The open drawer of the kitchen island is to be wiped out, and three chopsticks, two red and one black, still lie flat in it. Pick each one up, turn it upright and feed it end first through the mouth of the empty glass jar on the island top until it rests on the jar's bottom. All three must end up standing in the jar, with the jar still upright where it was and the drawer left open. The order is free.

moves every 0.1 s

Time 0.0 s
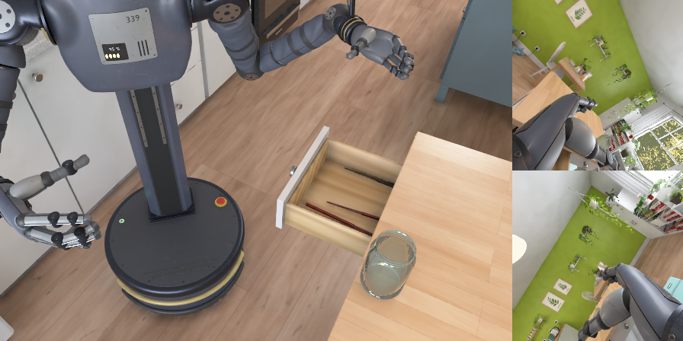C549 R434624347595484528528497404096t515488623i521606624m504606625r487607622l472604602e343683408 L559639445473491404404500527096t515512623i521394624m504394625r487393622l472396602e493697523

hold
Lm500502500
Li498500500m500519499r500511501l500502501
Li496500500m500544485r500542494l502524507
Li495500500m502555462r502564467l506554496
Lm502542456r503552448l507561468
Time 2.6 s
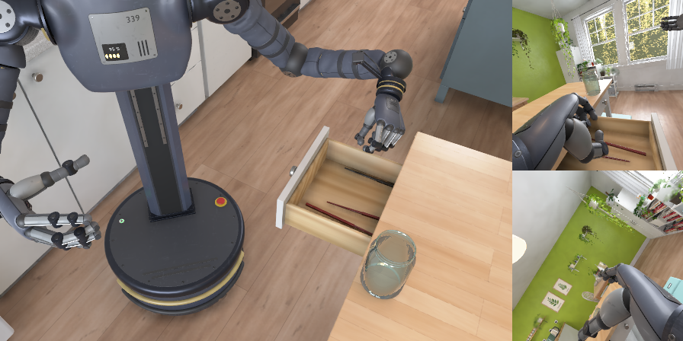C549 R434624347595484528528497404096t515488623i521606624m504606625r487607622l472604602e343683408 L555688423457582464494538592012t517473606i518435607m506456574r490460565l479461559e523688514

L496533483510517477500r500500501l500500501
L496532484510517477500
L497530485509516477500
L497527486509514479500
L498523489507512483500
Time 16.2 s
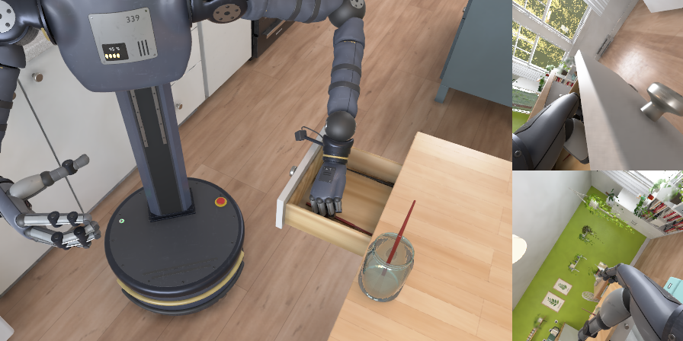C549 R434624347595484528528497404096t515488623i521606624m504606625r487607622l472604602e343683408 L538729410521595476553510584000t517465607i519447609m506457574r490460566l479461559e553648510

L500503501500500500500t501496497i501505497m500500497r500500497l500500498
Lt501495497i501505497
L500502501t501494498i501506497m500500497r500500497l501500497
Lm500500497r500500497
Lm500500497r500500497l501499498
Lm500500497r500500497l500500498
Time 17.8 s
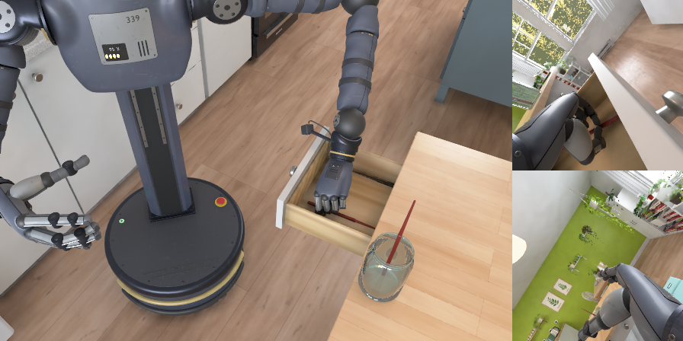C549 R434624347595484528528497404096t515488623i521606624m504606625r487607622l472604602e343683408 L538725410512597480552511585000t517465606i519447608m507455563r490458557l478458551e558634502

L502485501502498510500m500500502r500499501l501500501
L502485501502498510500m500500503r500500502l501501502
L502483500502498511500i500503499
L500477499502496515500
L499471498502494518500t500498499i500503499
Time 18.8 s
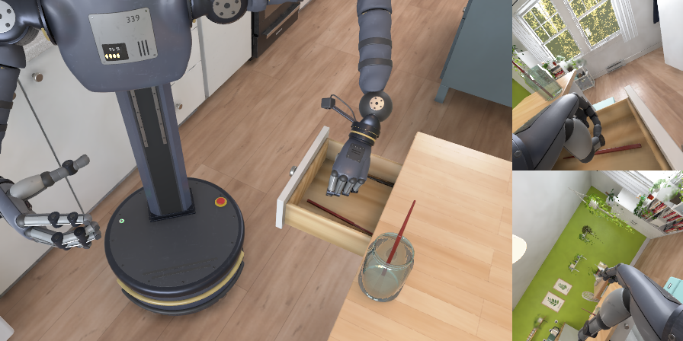C549 R434624347595484528528497404096t515488623i521606624m504606625r487607622l472604602e343683408 L538707410475596484534524591000t518461606i520451607m507455563r490457557l478458551e558620501

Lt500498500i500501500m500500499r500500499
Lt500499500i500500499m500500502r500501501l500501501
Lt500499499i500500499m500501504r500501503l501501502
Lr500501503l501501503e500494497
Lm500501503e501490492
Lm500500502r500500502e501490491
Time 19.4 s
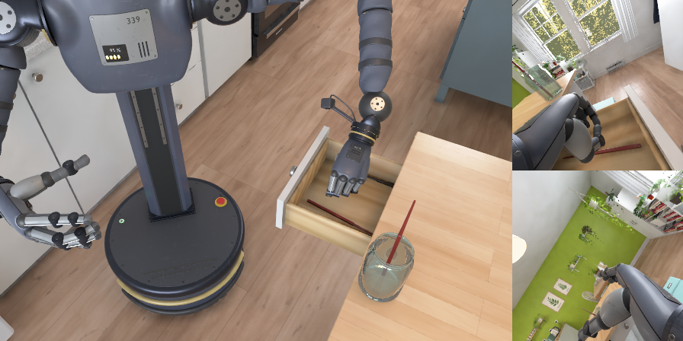C549 R434624347595484528528497404096t515488623i521606624m504606625r487607622l472604602e343683408 L538707410475596484534524591000t517462605i519449607m507456567r490458559l479459554e559618500

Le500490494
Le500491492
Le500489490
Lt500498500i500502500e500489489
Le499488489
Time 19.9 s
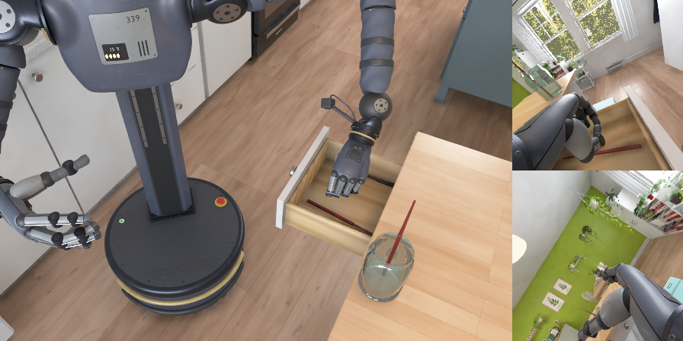C549 R434624347595484528528497404096t515488623i521606624m504606625r487607622l472604602e343683408 L538707410475596484534524591000t517461606i519449607m507456568r490458560l479459554e559612495

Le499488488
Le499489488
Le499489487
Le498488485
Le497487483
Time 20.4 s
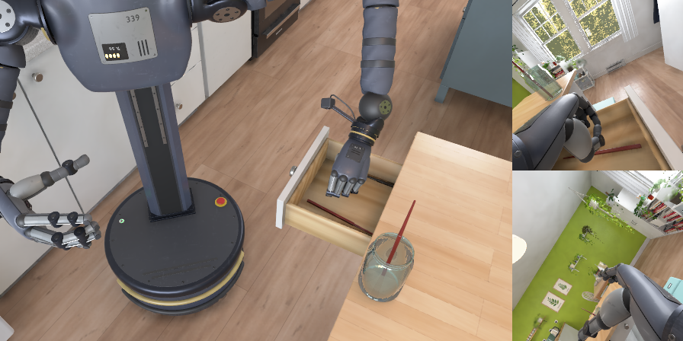C549 R434624347595484528528497404096t515488623i521606624m504606625r487607622l472604602e343683408 L538707410476596484534524591000t517461606i519449608m507456568r490458560l479459554e558606487

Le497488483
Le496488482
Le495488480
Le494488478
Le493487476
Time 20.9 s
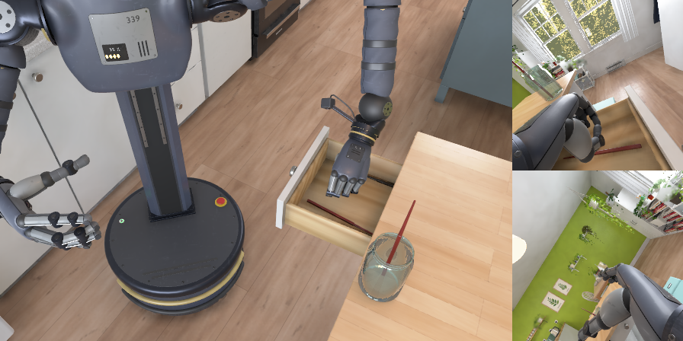C549 R434624347595484528528497404096t515488623i521606624m504606625r487607622l472604602e343683408 L538707410475596483534525591000t517461606i519449608m507456568r490458560l479459554e555599477

L500500501e492488473
L500500501499500499500e492490477
L502501501494501489500t500501499i500499499m500500502r500501501l500500501e502500511
L503503502489501478500t500505501i499492500m500501503r500500502l501501503
L502507504488503475500t500508501i498487500m500500505r499499503l500502503
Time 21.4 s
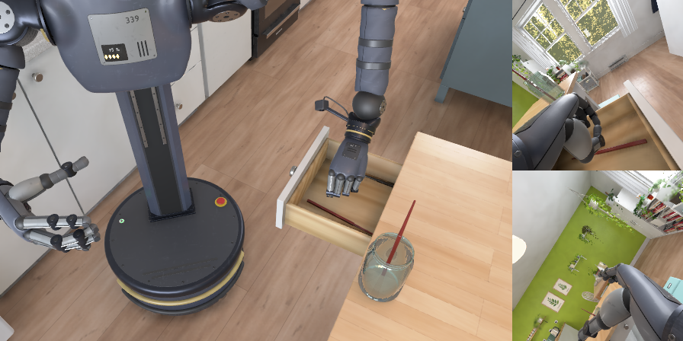C549 R433625346595484528528497404096t515488623i521606624m504606625r487607622l472604602e343683408 L539708409491596475539526588000t517463606i519447607m507456569r490459561l479460555e555598479

L501513505492506477500t500508502m499500505r499500503l500502503
L501519502498507481500t500505500m499500502l500500502
L501524500504507486500m500500502l500500502
L500527500506506490500i500499500r500501501
L500527500505504493500m500500501
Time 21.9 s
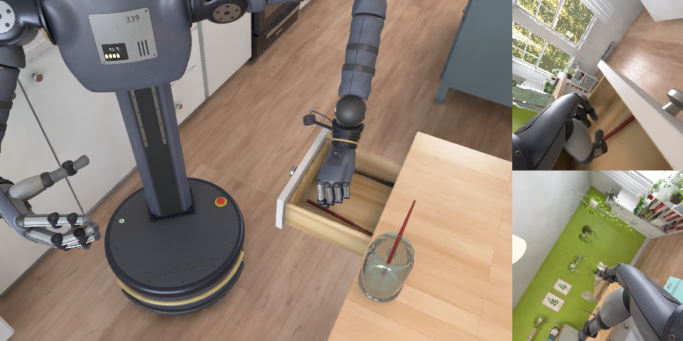C549 R434625347595484528528497404096t515488623i521606624m504606625r487607622l472604602e343683408 L540719411518594472555514582009t517470607i518436608m506457574r490459565l478461559e559621499

L501525501503502497500r500501501e493555526
L502522501e490549522
L501518501
L500511499
L500506499
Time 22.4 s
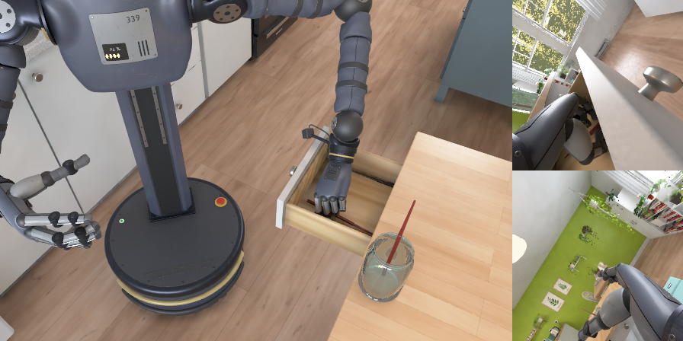C549 R434624347595484528528497404096t515488623i521606624m504606625r487607622l472604602e343683408 L541729411520595474557510582009t517470606i518436608m506457574r490460565l478461560e555642508

hold
L500503501
Lt501501501
Lt501499501i500503500
Lt501496501i500505500
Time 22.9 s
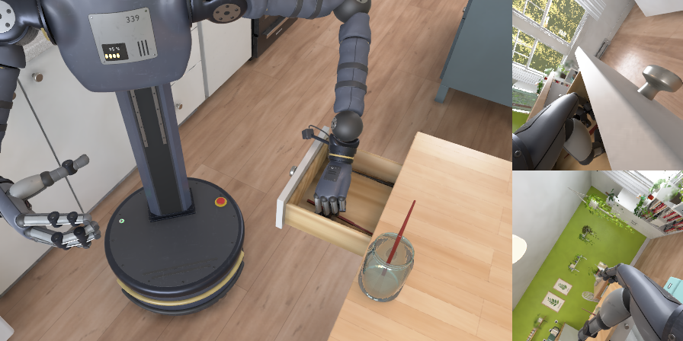C549 R434624347595484528528497404096t515488623i521606624m504606625r487607622l472604602e343683408 L541729411520595475557510582008t517469605i518436608m506457574r490460565l478461560e555643508

hold
Li501505500
Lt501498501i501505500
Li501505500
Lt501498501i501505500
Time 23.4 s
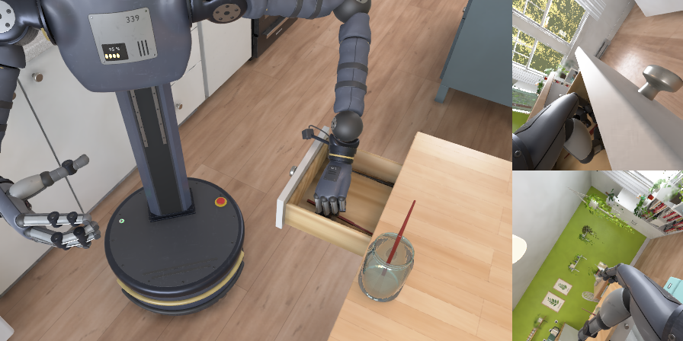C549 R434624347595484528528497404096t515488623i521606624m504606625r487607622l472604602e343683408 L541729411520595474557510582001t517465606i519443608m506457574r490460565l478461560e555643508

Lt501498501i500505500
Lt501499500i499500500
Lt501500499i500501499m500500499
Lt501497498i501503498m500500497r500500498l501499498
Lt501496498i501505497r500500497
Lm500500497l501499497
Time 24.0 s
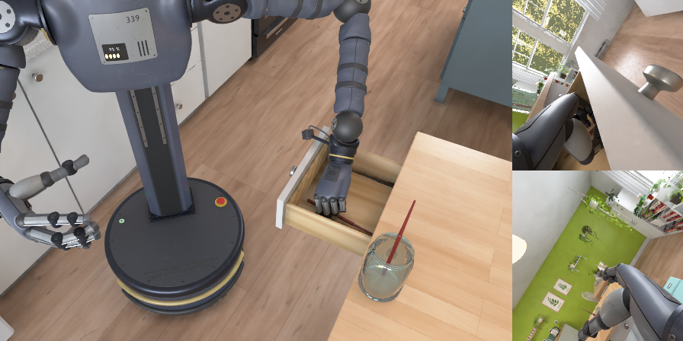C549 R434624347595484528528497404096t515488623i521606624m504606625r487607622l472604602e343683408 L541729411520595474557510582000t517464605i519446607m506457572r490460564l479461558e555643508

Lt501495498i501506498m500500497r500500497
L500502501m500500497r500500497l501500498
Lm500500497l500500498
Lm500500497r500499497l500500498
hold
Lt501494498m500500497r500499497l500499498
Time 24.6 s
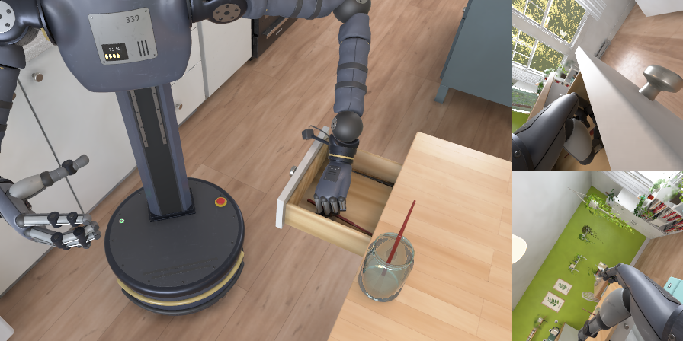C549 R434624347595484528528497404096t515488623i521606624m504606625r487607622l472604602e343683408 L541729411520595474557510582000t517464605i520446607m506456566r490459559l478460554e555643508

hold
hold
L500499501t501495498m500499498r500499498l500499498
L500495501501500500500
L501490500503500504500t501496498i500504498r500499499
L502485500506499508500t501498499i500502499l501500500
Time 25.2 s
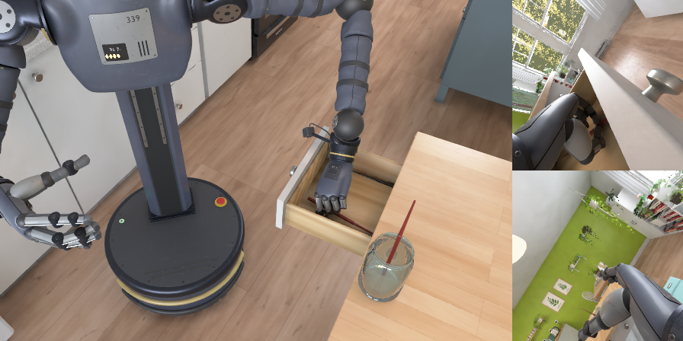C549 R434624347595484528528497404096t515488623i521606624m504606625r487607622l472604602e343683408 L541728411519595476557510582000t517464606i519446608m506456563r490458556l478459551e556640507

L504476500509498513500m500500502r500500502l501501502
L505468500512498518500m500500503r500500503
L504461497513496522500t500498499m500501504r500501503l501501503
L502461495512495522500
L501475496508496514500t500497499m500500501r500500501l500500501
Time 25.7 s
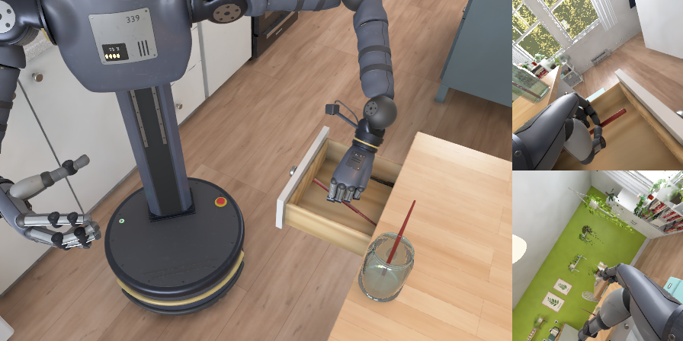C549 R434624347595484528528497404096t515488623i521606624m504606625r487607622l472604602e343683408 L542710411486599497548510587000t518464606i519447608m506456567r490459559l479460554e558633503

Li500503498l500500499
L499500501t500498499i500502499
Ll501500500
Lm500500501
L500499500
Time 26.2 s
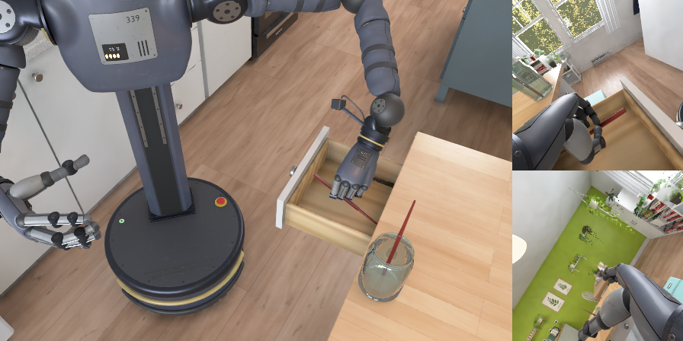C549 R434624347595484528528497404096t515488623i521606624m504606625r487607622l472604602e343683408 L541708410482598500547509588000t517464606i519446608m506456567r490458560l479460554e558633503

L501494500502500503500
L501487499505500507500
L502481497508499512500
L502477494511498515500
L501474491512496518500
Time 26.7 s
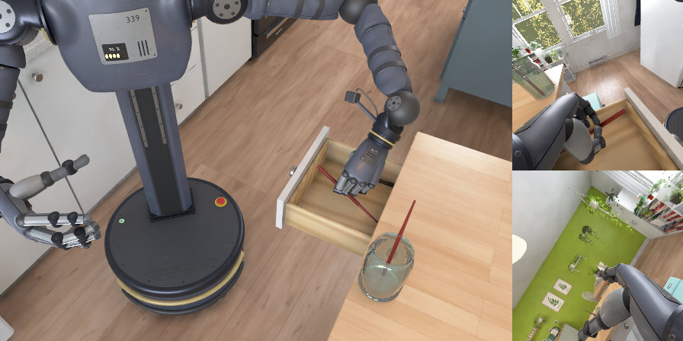C549 R434624347595484528528497404096t515488623i521606624m504606625r487607622l472604602e343683408 L542701410469595508545507589000t517464606i519446608m506456568r490458560l479460554e557641501

L501472490512495519500
L501471489512493519500
L501469487511491519500
L501467486509489518500
L502467485508487518500
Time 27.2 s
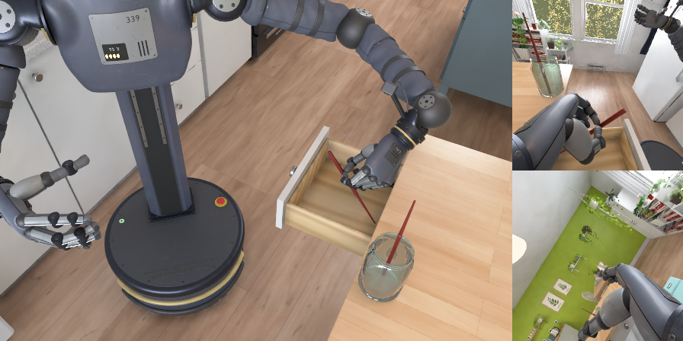C549 R434624347595484528528497404096t515488623i521606624m504606625r487607622l472604602e343683408 L541683403433572520529500596000t517464606i519446608m506456568r490458560l479460554e556650490

L503466484506485517500
L503465482505484517500
L504464481504483516500
L506464480503482515500e502492503
L509464479501481514500e503491504
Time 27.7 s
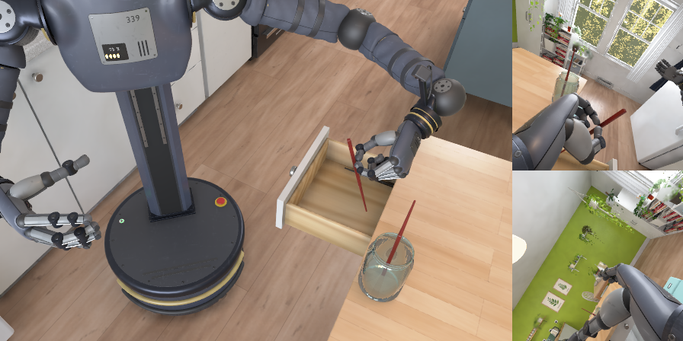C549 R434624347595484528528497404096t515488623i521606624m504606625r487607622l472604602e343683408 L542662392411546501499495600000t517464606i519446608m506456568r490458560l479460554e556648489

L511465477500481514500e502493503
L514466475499480513500
L516466473498479512500i501502498
L516467474497479511500i501503498
L514468475497478510500t500497499m500500499r500500499
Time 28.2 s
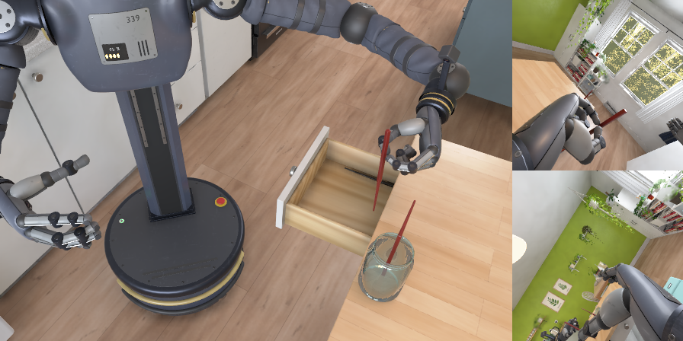C549 R434624347595484528528497404096t515488623i521606624m504606625r487607622l472604602e343683408 L549645379408526470467493594000t517464606i519446608m506456568r490458560l479460554e557645490

L510471477497478509500i500504498m500500498r500500498l500499499
L506474480496478508500t499496498m500500497l500499498
L503477482496477507500t500496498r500499498
L501480484496478506500t500494498i501505498m500499498r500499498l500499498
L500486489496484504500m500499498
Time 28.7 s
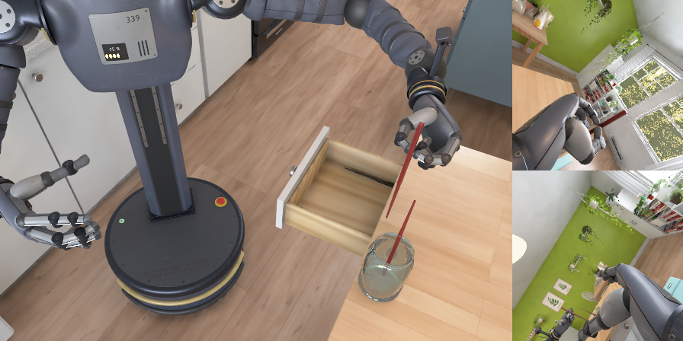C549 R434624347595484528528497404096t515488623i521606624m504606625r487607622l472604602e343683408 L554629365428508431430491571000t517465606i519447608m506456564r490457557l479459552e559636494

L499492495497490503500t500494497
L499497497499493502500t500496498i501503498
L500498498499493501500t500497498m500501502r500500501l500501502
L499497497499494502500m500501503r500501502
L497497497499495502500m500501504r500501503l501501503
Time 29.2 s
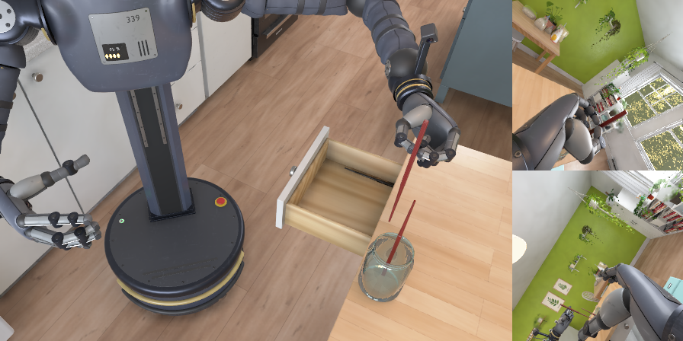C549 R434624347595484528528497404096t515488623i521606624m504606625r487607622l472604602e343683408 L553625362439503421421490561000t517464607i520447608m506456565r490458558l478459552e559631494

L498497497499494501500i500502499e500502498
L498496495498491501500
L499495494496488502500
L500497494496487503500
L501498494497487502500
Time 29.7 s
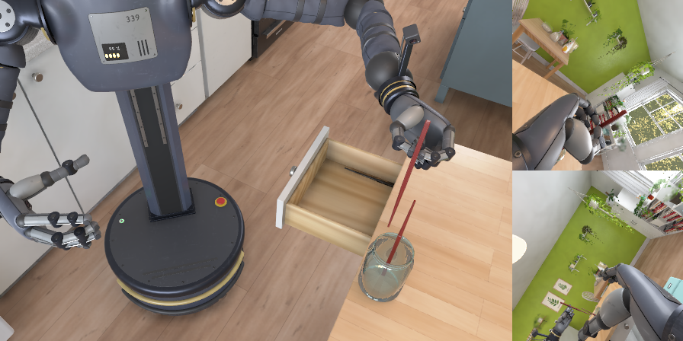C549 R434624347595484528528497404096t515488623i521606624m504606625r487607622l472604602e343683408 L553624359453498412412490547000t517464607i519447608m506456567r490458560l479459554e558639491

L502499494497489501500e493533484
L501500496498493501500e494525488
hold
hold
L500499500
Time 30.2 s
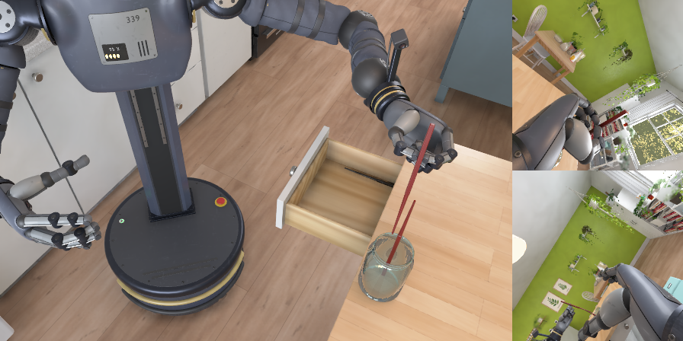C549 R434624347595484528528497404096t515488623i521606624m504606625r487607622l472604602e343683408 L554623357464495407408490537000t517464607i519447608m506456567r490458560l479459554e556649486

hold
L499501500499500500500
L499505499498500501500
L499512499498500502500e493520497
L499523499e488531497
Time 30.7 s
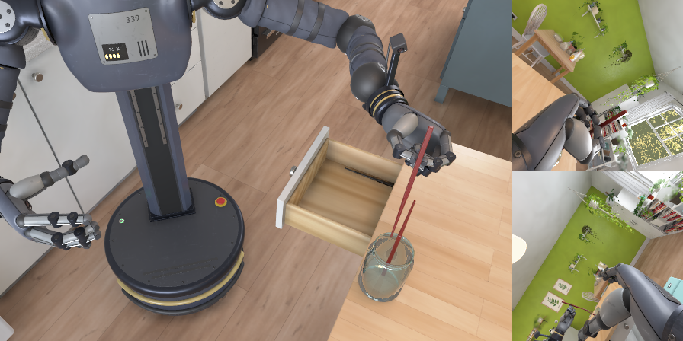C549 R434624347595484528528497404096t515488623i521606624m504606625r487607622l472604602e343683408 L554625357464493407408490537000t517464607i519447608m506456567r490458560l479459554e555653486

L500533499499499500500e484537499
L500538499e482537501
L500539499500500500500
L499534497503500499500
L497527494507500498500
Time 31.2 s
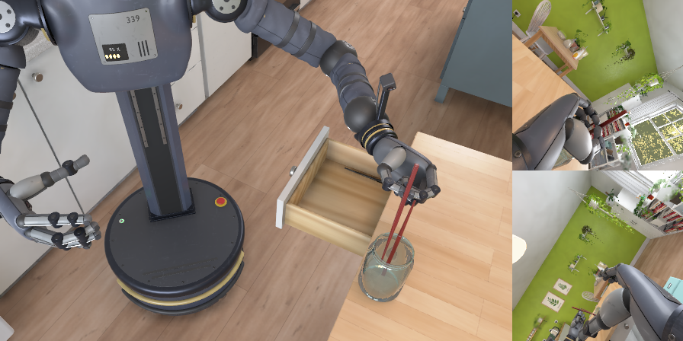C549 R434624347595484528528497404096t515488623i521606624m504606625r487607622l472604602e343683408 L554645356464494407407489536000t517464607i519447608m506456567r490458560l479459554e547669486

L495520490512500496500
L495516486516500494500
L495514486517500494500
L496514489515500495500i500503498
L498512495509500497500e504490493
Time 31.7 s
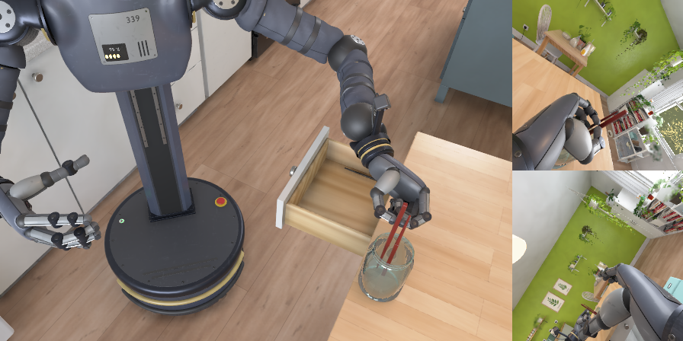C549 R434624347595484528528497404096t515488623i521606624m504606625r487607622l472604602e343683408 L551656350465521409406489534000t517464607i519447608m506456567r490458560l479459554e551661480

L500510501e502495502
L502507505500500500500e500500506
L502504505498500500500e500502506
L500502503e500502504
Le500501501
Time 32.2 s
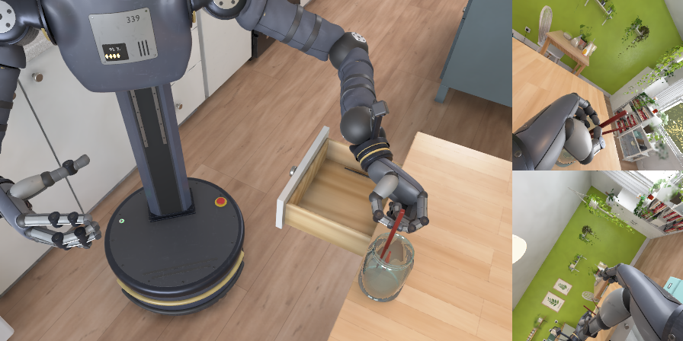C549 R434624347595484528528497404096t515488623i521606624m504606625r487607622l472604602e343683408 L551659351465522409406490533000t516464607i519447608m506456567r490458560l479459554e552660482

hold
L500499500
Lt500498499i500501499
L501500501t500499500i500501500
L501500502t500501500i500499500
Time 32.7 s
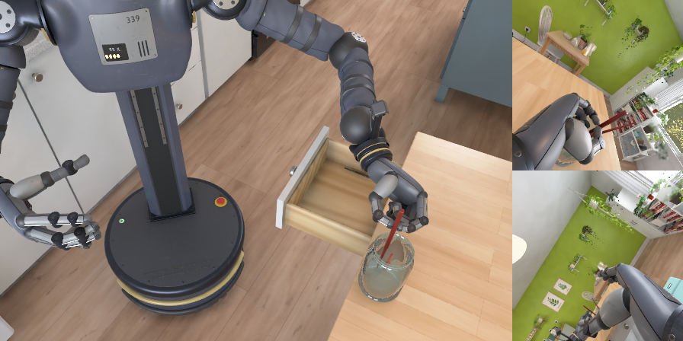C549 R434624347595484528528497404096t515488623i521606624m504606625r487607622l472604602e343683408 L551659351465522409406490533000t516464607i519447608m506456567r490458560l479459554e552660482

L501498504t500503500i500497500
L502496507t500505500i499496500
L503494510t500510500i498487500m500500502r500500502l500500502
L505491514501501499500t500516501i498481499m500501504r500500503l500501504
L507490518502504496500t498517507i497476507
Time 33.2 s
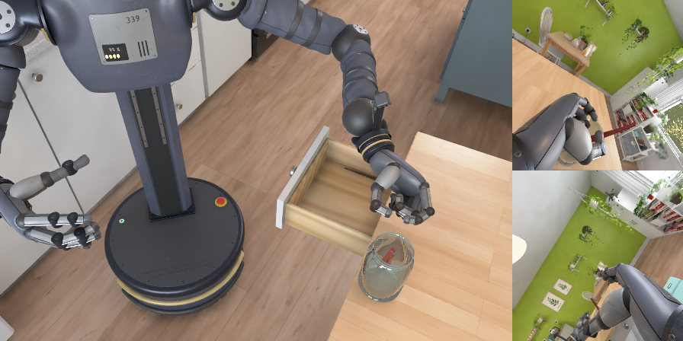C549 R434624347595484528528497404096t515488623i521606624m504606625r487607622l472604602e343683408 L553657356465523409406490534014t516475607i517434608m506457569r490458562l479460556e554656486

L508489521503508491500t499518514i498475517m500500504r500500502l500501503
L508493524505513485500t499525516i499474516m500499503r499500502
L508499528506516481500t501525509i500480507
L508506531507518479500t501517503
L508511533508520478500t500507500i500495499m500500501r500501501
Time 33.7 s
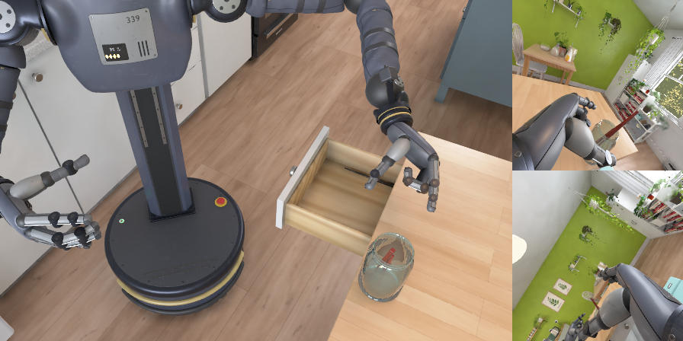C549 R434624347595484528528497404096t515488623i521606624m504606625r487607622l472604602e343683408 L557656370454543422418511556066t516509624i515398625m506456574r490458564l478461559e559628500

L507515535508520477500t499503499
L506520537507520477500
L506523539507519478500r500501501
L505526540508519478500
L504528539508520478500
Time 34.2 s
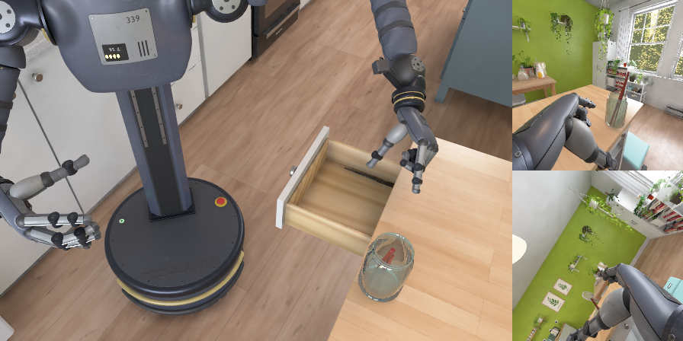C549 R434624347595484528528497404096t515488623i521606624m504606625r487607622l472604602e343683408 L561668391455573448453531583071t515511623i515396624m506456574r490460566l478461559e556607506

L504531538508520477500
L503532537508520477500
L503532536508519478500e498495504
L502533534508519478500
L501532532508520477500
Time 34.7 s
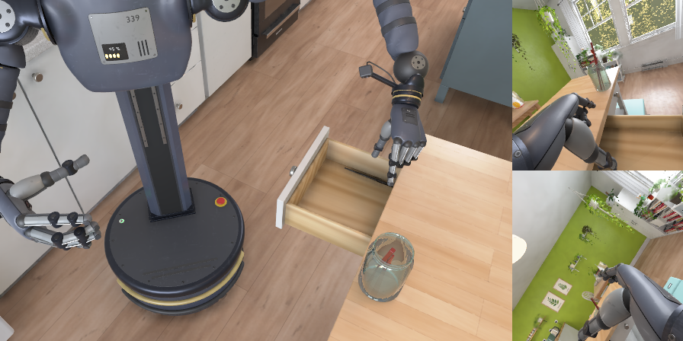C549 R434624347595484528528497404096t515488623i521606624m504606625r487607622l472604602e343683408 L564686412477593473500528596071t515511623i515396624m506456574r490460566l478461559e554603508

L501532529508520477500
L501530525508519478500
L500528520507518479500
L500525516506516481500
L499522511505512486500
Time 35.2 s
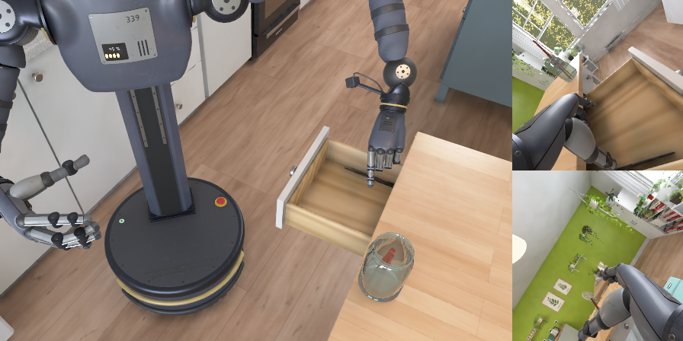C549 R434624347595484528528497404096t515488623i521606624m504606625r487607622l472604602e343683408 L566703426510599488541507591071t515511623i515396624m506456574r490460566l478461559e554602506

L499517506504508490500
L499509502
L500502500500501499500
hold
hold
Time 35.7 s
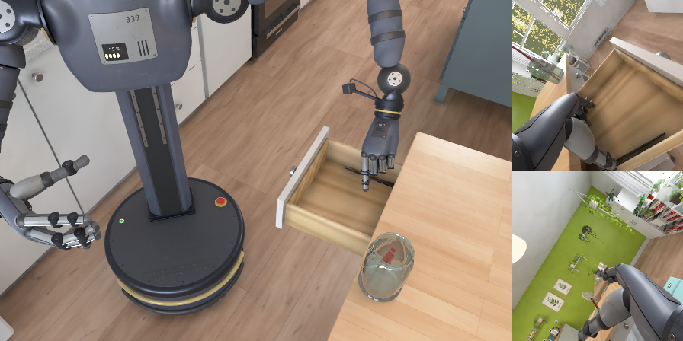C549 R434624347595484528528497404096t515488623i521606624m504606625r487607622l472604602e343683408 L566707427518598490548500588071t515511623i515396624m506456574r490460566l478461559e555603504

hold
hold
hold
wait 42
L499504498499500500500
L498510496499500501500
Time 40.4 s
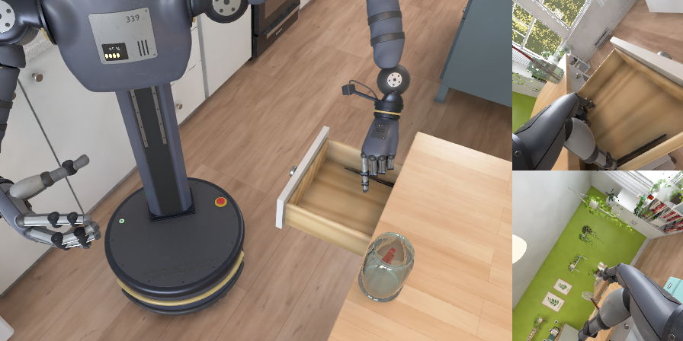C549 R434624347595484528528497404096t515488623i521606624m504606625r487607622l472604602e343683408 L566708427518598489548501588071t515511623i515396624m506456574r490460566l478461559e555604504

L498520496499500501500
L500530499
L502539502t502493503
L507545504t506489504
L510545504t512484507
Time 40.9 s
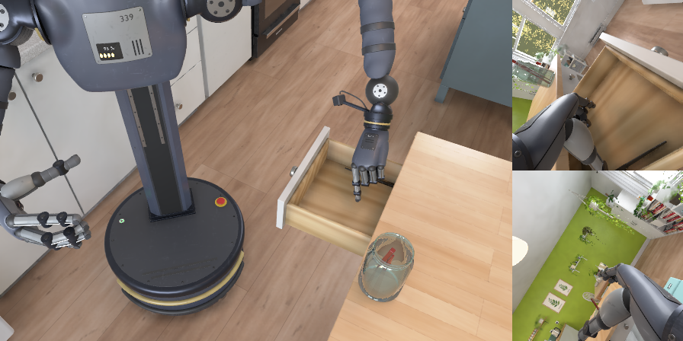C549 R430624347595483528528497404096t515488623i521606624m504606625r487607622l472604602e343683409 L563713424525596490551496586086t503527614i515396624m506456574r490460566l478461559e557608501

R512500500 L508506500500500501500t516477511i500499500
L507504503t519471514
Lt511483506
Lt499501500
R494499501 L496494495t495507498
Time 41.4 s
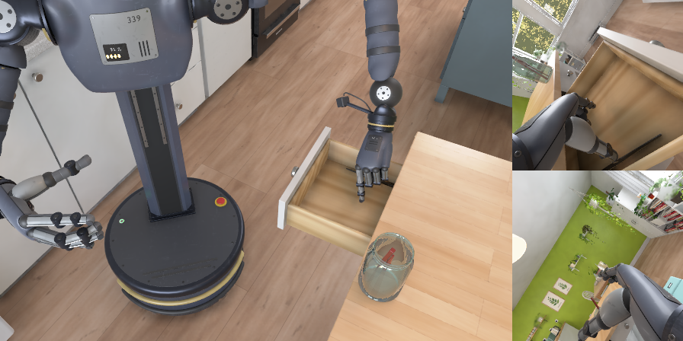C549 R435624347594484528528497404096t515488623i521606624m504606625r487607622l472604602e343683408 L565715426525597492550494587062t520504626i515396624m506456574r490460566l478461559e557608501

R496500500 L498497496498501501500t495508498i500499500
L501502497498500503500
L500504497497499505500
L499504498496498506500
L498504500497498504500
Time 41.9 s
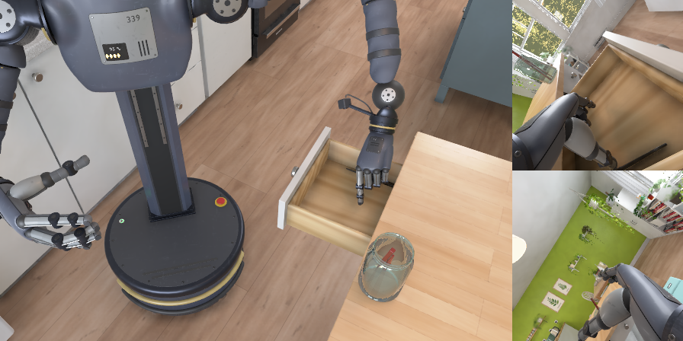C549 R434624347595484528528497404096t515488623i521606624m504606625r487607622l472604602e343683408 L564716424517598487549503587071t515511623i515395624m506456574r490460566l478461559e557612503

L498504500498499502500
L500505500
L501506500
L500506500
L499506500
